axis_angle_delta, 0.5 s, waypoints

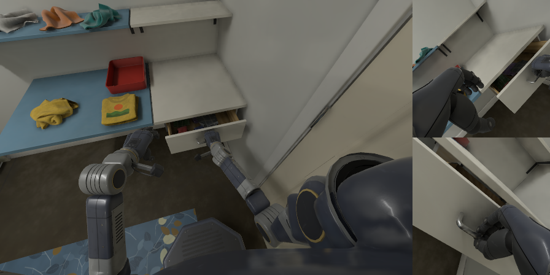R 575 -158 665, 41 -1 -91, 91 1 41, 0, tips 15 40 123, 21 49 123, 4 49 122, -13 52 121, -27 53 109. L 438 83 922, 32 -12 -94, -88 32 -34, 63, tips 14 -8 124, 21 -85 126, 4 -86 125, -13 -86 122, -27 -88 109. Base. Head -15 55. Camera 101 -28 1408, 55 -14 -82, -26 -97 -1

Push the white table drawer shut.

right position: 4.7 0.0 0.6; rotation: 0.67 -0.68 -0.30 0.9; thumb: 0.5 3.1 -1.6; index: -0.1 -0.8 -0.4; middle: 0.0 -0.3 -0.1; ring: 0.0 -0.2 -0.1; little: 0.0 -0.3 -0.1
left position: 0.0 0.0 0.0; gripper: 6.2; thumb: 0.0 0.0 0.0; index: 0.0 0.0 0.0; middle: 0.0 0.0 0.0; ring: 0.0 0.0 0.0; little: 0.0 0.0 0.0
base: 0.0 0.0 0.0
